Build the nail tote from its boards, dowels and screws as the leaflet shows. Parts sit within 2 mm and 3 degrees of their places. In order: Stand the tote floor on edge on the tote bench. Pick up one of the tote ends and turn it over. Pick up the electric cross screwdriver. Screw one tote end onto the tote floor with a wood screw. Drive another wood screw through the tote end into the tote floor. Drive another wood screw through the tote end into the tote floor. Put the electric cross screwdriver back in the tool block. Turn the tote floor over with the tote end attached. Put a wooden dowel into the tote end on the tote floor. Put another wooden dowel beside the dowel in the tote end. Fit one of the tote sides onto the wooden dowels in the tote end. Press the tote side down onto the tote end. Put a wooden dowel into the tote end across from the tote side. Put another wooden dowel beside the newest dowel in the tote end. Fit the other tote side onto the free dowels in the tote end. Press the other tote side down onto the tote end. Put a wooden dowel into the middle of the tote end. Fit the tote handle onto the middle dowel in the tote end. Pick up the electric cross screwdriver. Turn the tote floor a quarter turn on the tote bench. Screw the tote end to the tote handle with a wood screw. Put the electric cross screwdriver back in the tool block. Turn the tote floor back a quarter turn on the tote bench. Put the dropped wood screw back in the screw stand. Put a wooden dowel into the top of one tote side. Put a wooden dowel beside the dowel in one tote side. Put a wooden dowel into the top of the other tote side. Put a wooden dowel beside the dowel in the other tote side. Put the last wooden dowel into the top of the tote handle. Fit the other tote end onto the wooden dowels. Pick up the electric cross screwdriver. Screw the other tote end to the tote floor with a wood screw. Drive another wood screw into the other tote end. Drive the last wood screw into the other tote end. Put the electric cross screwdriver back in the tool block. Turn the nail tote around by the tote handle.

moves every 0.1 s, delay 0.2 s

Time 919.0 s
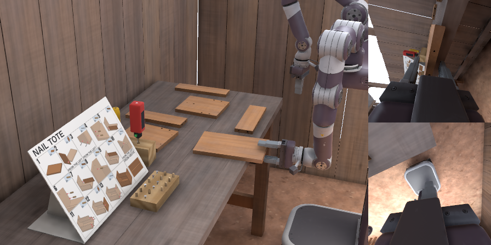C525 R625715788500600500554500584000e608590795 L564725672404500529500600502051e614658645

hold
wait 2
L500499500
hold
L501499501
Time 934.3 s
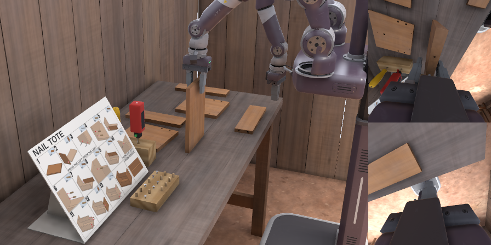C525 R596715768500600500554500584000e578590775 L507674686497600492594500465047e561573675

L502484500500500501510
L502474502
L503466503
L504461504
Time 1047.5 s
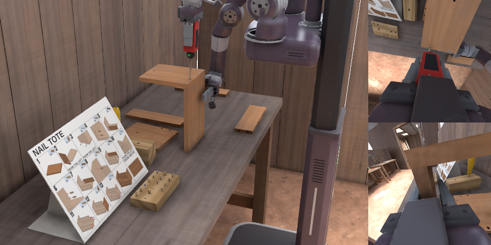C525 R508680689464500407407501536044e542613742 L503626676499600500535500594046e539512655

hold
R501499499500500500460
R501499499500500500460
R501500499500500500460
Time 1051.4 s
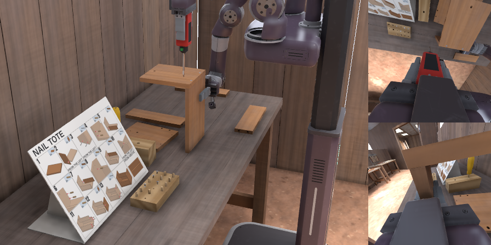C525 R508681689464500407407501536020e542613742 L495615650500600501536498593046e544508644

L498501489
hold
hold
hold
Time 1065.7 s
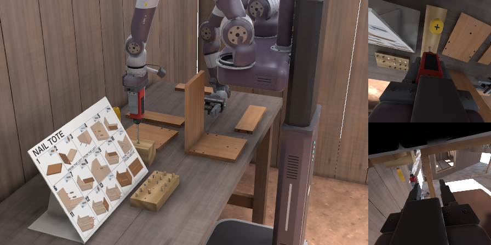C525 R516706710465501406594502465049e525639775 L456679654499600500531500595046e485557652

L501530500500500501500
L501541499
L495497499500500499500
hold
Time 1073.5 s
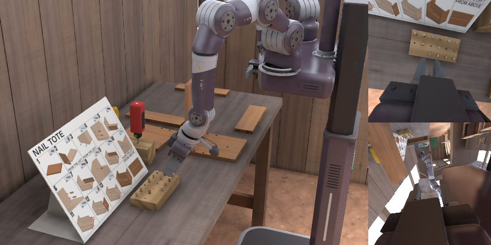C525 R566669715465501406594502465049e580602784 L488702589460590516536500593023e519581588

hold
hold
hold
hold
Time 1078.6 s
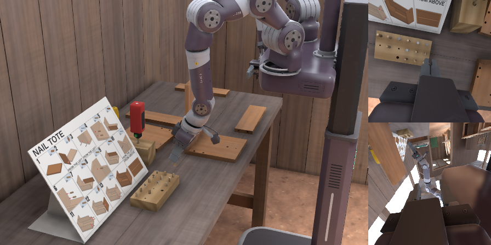C525 R565669715465500406594502465049e580602784 L492706622460591514536501593006e512584613

L526501557
L525501557
L524501558502500500500
L523501558
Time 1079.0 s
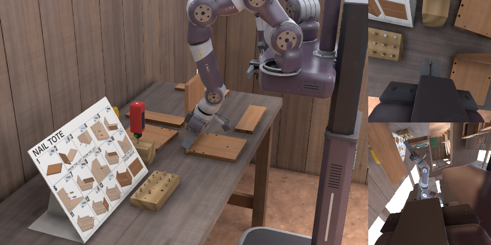C525 R565669715465500406594502465049e580602784 L502706645460591514535501594006e511586638

L523501558
L522501559501500500500
L521501559
L521501560
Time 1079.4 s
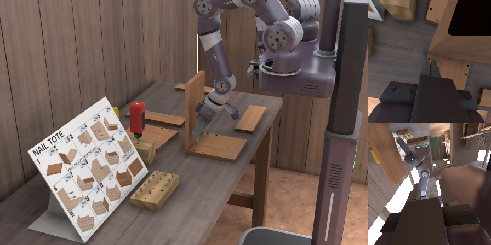C525 R565669716465500406594502465049e580602784 L510707669460590514535501594006e521587669

L519501558
L517503554502500499500
L514509543
L509515529
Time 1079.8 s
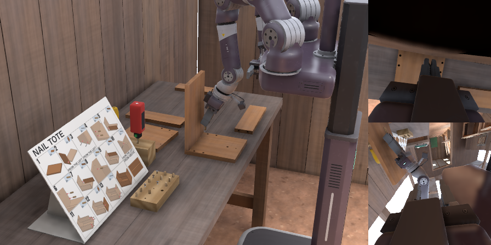C525 R565669716465500406594502465049e580602784 L517708692459590514534501594006e538586689

L504519515
L501518505
L501513500
L500507499
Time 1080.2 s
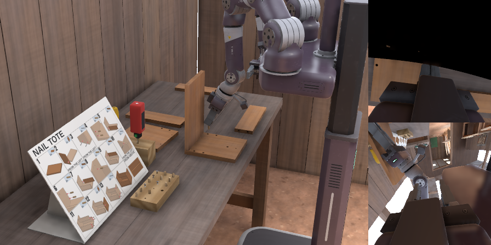C525 R565669716465500406594502465049e580602784 L519715701460590514534501594006e542593694

hold
hold
hold
L501500499
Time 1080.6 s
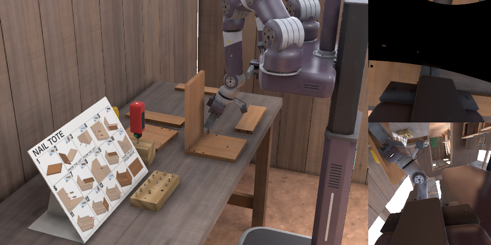C525 R565669716465500406594502465049e580602784 L519717701460590515535500594006e542595694

hold
L500499498
L500498497
L500499496500501499500
L500499496
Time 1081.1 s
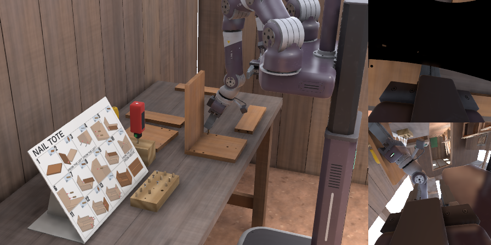C525 R565669716465500406594502465049e580602784 L519717700460590515535500594006e542595694

L500499497
L501499498
hold
hold
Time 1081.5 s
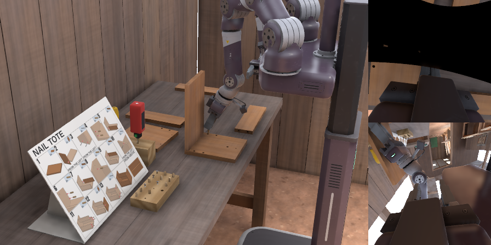C525 R565669716465500406594502465049e580602784 L519717699461591515535500594006e541595693

hold
hold
L500500499
L500500498
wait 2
L500499499
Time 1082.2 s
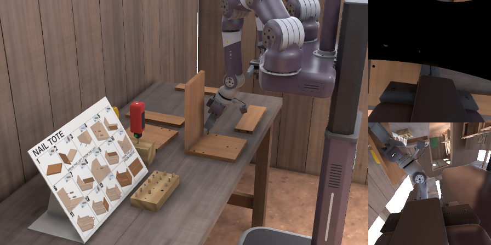C525 R565669716465500406594502465049e580602784 L519717699461591515535500594006e541595693

hold
L500499500
L499500501499500500500
L498501501
L499502500
L500503499
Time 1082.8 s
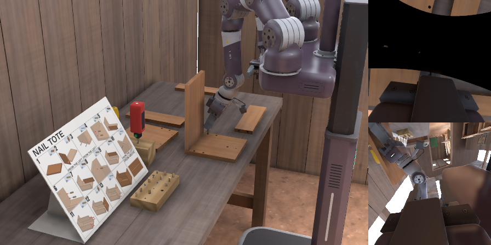C525 R565669716465500406594502465049e580602784 L519717700461591514535501593006e540595694

L501503499
L501502499
hold
hold
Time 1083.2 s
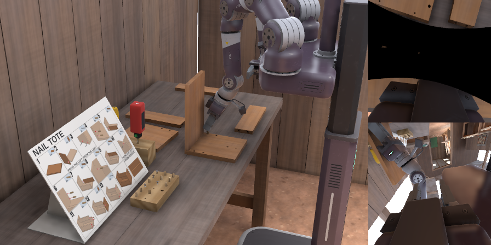C525 R565669716465500406594502465049e580602784 L519719700461591514535501594006e540597694

L500503499
L500505499
L500506499
L500507499
hold
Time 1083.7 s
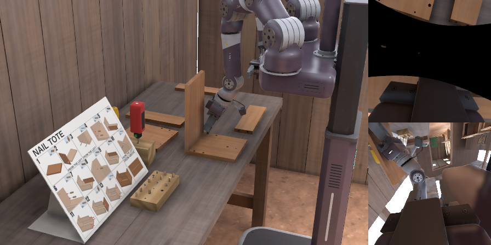C525 R565669716465500406594502465049e580602784 L519719700461591514535501594006e540598694

hold
L500503499
L500501499500500500510
L500501499500500500508
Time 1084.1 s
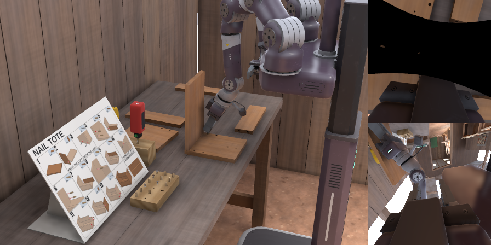C525 R565669716465500406594502465049e580602784 L519720700460591514535501594006e540598694

hold
L501499499
L502498499
L503492498501500500500
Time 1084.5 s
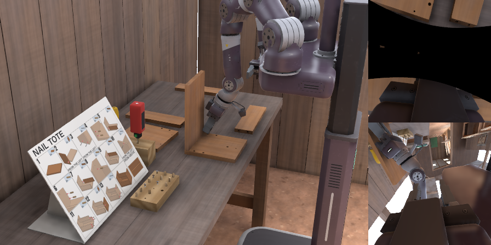C525 R565669716465500406594502465049e580602784 L518721700460591514535501594014e540599694

L503487497
L502487497
L501491498
hold
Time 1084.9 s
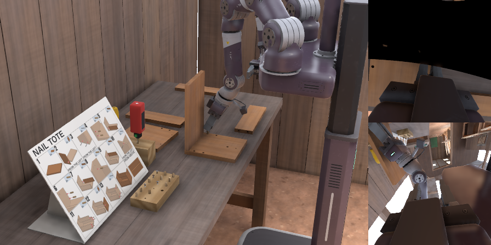C525 R565669716465500406594502465049e580602784 L519717699460591515535500594014e541595693

hold
hold
L500499499500500500486
hold
L501499499
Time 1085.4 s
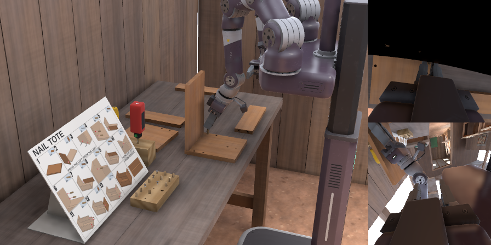C525 R565669716465500406594502465049e580602784 L519716699460591515535500594014e541594693

hold
L501501499
L500505499
L500507499
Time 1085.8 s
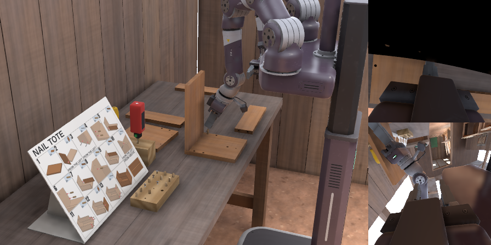C525 R565669716465500406594502465049e580602784 L520716699461591514535500594000e541594693

L500507499
L500507499
L501507499
L501508499
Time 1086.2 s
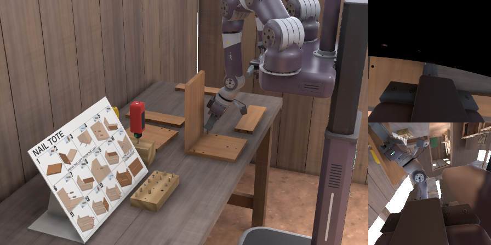C525 R565669716465500406594502465049e580602784 L519718699460591515535500594000e541597694

L500508499
L500507499500500499500
hold
hold
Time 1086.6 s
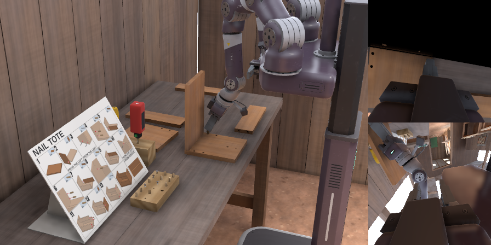C525 R565669716465500406594502465049e580602784 L520719699459590515535500594000e541597694

L500508499
L500509499
L500510499
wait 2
L500506499500500498510
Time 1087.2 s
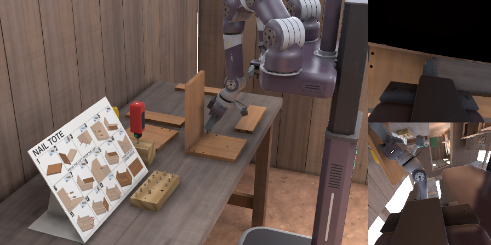C525 R565669715465500406594502465049e580602784 L520719699459590515535500594000e541598694

L500500499
L498489496
L497476491
L495475478
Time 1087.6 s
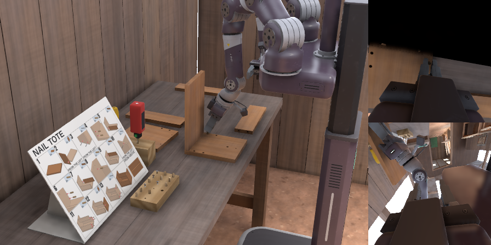C525 R565669716465500406594502465049e580602784 L519718699460590515535500594010e541596693

L491480465
L485489453
L482496444499500501504
L480499440
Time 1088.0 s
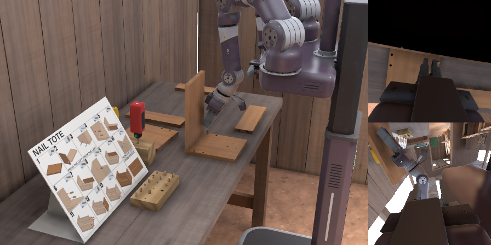C525 R565669716465500406594502465049e580602784 L516710687461591516535499594010e533588684

L480499441
L480499440
L480499440499500500504
L479499441
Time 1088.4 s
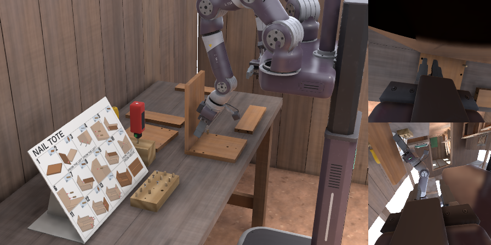C525 R565669716465500406594502465049e580602784 L508709663461591516536499593014e516589660

L477499442
L476499442499500501500
L477499443499500501503
L477499443
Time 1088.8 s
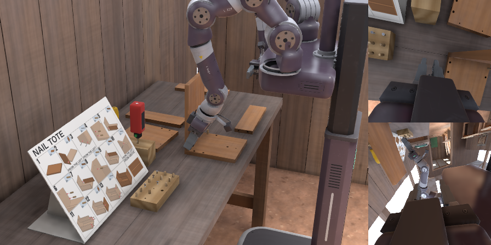C525 R565669716465500406594502465049e580602784 L499709639461591516536499593018e510588629

L476498444
L476498444
L477499445
L481503451498500500500
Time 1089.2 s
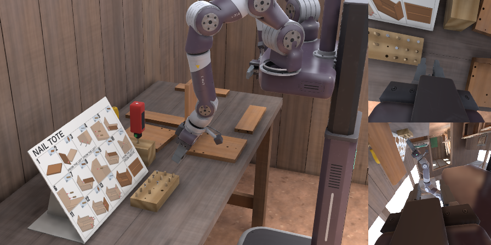C525 R565669715465500406594502465049e580602784 L489709617460590516536499593021e512587607

L485507460
L490509474
L495508487
L499505496
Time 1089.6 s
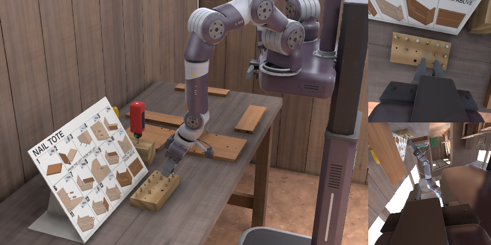C525 R565669715465501406594502465049e580602784 L483712600461591516537500593021e513590595

hold
hold
L500498500500500500500
hold
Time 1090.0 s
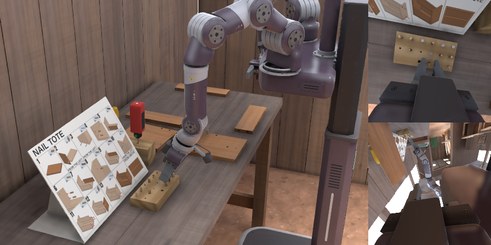C525 R565669715465500406594502465049e580602784 L482713599460591515536500593021e513592595

hold
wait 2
L501499501
hold
L501499501
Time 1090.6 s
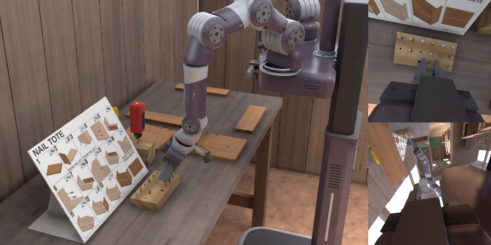C525 R565669715465500406594502465049e580602784 L482713599461591515536500593021e513591595

hold
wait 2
L502503500
L502506500
L502509500
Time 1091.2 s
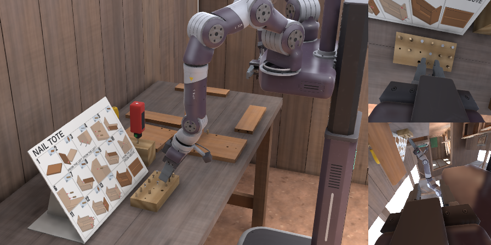C525 R565669715465500406594502465049e580602784 L482713599461591515536500593021e513592595

L501510500
L501509500
L501506500
hold
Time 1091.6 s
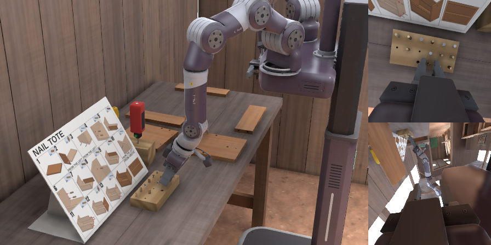C525 R565669715465500406594502465049e580602784 L482718599461591515536500593021e513596595

hold
hold
L501499500500500500479
hold
hold
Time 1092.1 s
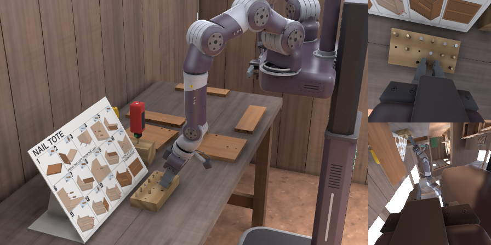C525 R565669715465500406594502465049e580602784 L483718599461591515536500593021e513597595

hold
hold
hold
hold
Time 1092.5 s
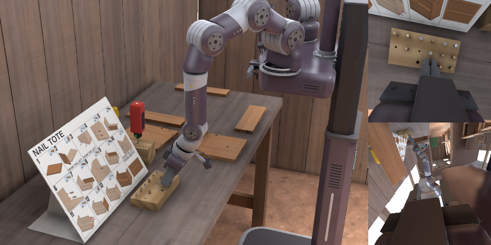C525 R565669715465500406594502465049e580602784 L483719599461591515536500593006e513597595

hold
hold
L500496500
L501491500
L503483503
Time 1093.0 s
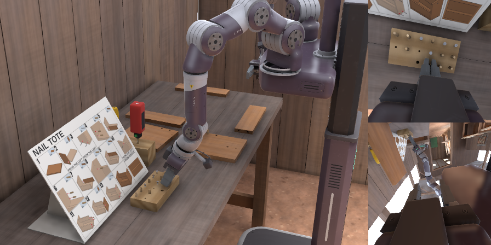C525 R565669715465500406594502465049e580602784 L483718599461591515536500593006e513596595

L506477508
L511477521
L517482535
L523490547
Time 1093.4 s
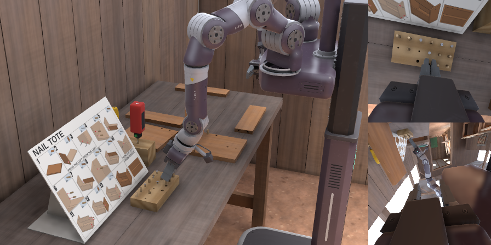C525 R565669715465500406594502465049e580602784 L484711601461591515536500593006e514588598

L527495554501500500500
L529497558
Re500500499 L530497559e492502552
L530498559
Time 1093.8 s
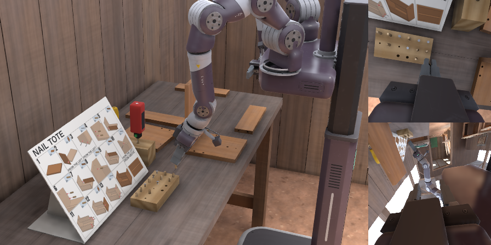C525 R565669715465500406594502465049e580602784 L493707621461591515536500593006e513585614

L529499559501500500500
L529499559
L529499559
L528500558
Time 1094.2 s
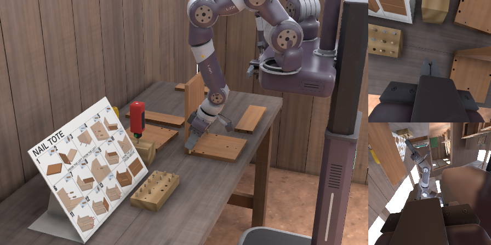C525 R565669715465500406594502465049e580602784 L504706645461591514535501594006e512586643

L528501557
L529501557
L528501557502500499500
L527501556
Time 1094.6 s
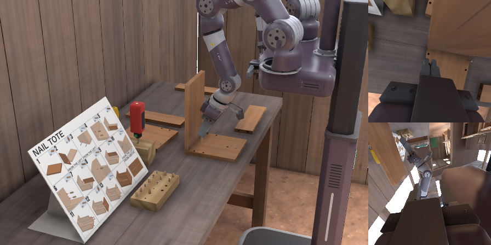C525 R565669716465500406594502465049e580602784 L515707668460591513535502594006e527587675

L526503552
L521509542
L516515530
L508519516
